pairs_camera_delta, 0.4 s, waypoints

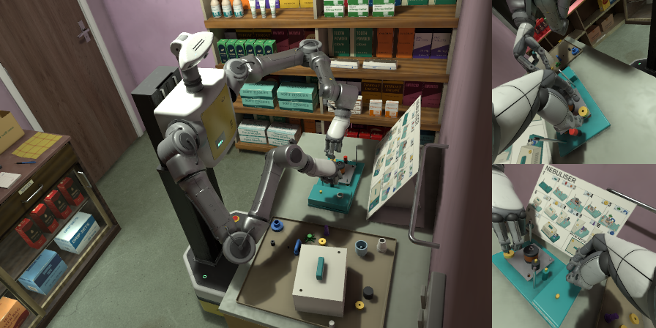R 302 56 1468, 27 53 81, 96 -10 -26, 5, tips 17 40 134, 26 61 136, 7 62 135, -11 44 71. L 354 -50 1625, 15 74 65, 48 -63 61, 32, tips 15 -27 134, 25 -74 136, 7 -75 135, -11 -43 71. Base. Camera 1168, -18 -74 -65

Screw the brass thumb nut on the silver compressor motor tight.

R: position x=+4 y=+34 z=+16 rotation rx=+1.5 ry=+2.8 rz=+2.1 grip=-1 thumb thumb_x=+0 thumb_y=+0 thumb_z=+0 index index_x=+0 index_y=-1 index_z=-1 middle middle_x=+0 middle_y=+0 middle_z=+0 ring ring_x=+0 ring_y=+0 ring_z=+0 | L: position x=+1 y=+22 z=+13 rotation rx=+0.7 ry=+4.2 rz=+2.1 grip=-1 thumb thumb_x=+0 thumb_y=-1 thumb_z=-1 index index_x=+1 index_y=+0 index_z=+0 middle middle_x=+0 middle_y=+0 middle_z=+0 ring ring_x=+0 ring_y=+0 ring_z=+0 | base forward=+0 left=+0 turn_left=+0.0
